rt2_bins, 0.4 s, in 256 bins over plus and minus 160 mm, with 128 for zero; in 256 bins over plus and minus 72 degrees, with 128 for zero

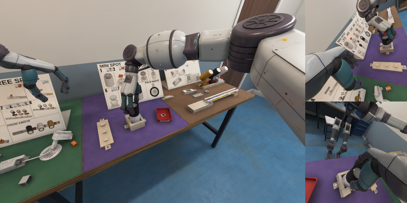R 728 0 921, 0 -2 -100, -89 46 -1, 49, tips 21 23 153, 34 92 154, 9 91 154. L 729 314 1034, -1 0 -100, -81 58 0, 55, tips 22 -20 153, 33 -95 155, 9 -95 155. Base. Camera 262 -16 1261, 82 -15 -56, -18 -98 0

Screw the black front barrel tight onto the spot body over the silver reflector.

0 127 129 127 127 128 45 182 128 128 128 128 128 128 128 128 128 128 128 128 128 128 128 138 128 128 128 128 128 128 128 128 128 128 128 128
